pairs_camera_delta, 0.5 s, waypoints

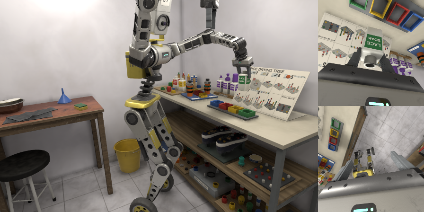R 225 -347 875, 4 95 29, -37 29 -88, 110. L 535 -189 1257, 37 79 49, -58 -22 78, 52. Base. Camera 1231, -4 -95 -30

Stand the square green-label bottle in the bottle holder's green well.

R: position x=+0 y=+0 z=+0 | L: position x=-10 y=+96 z=-66 rotation rx=+0.3 ry=+6.4 rz=+1.6 grip=-4
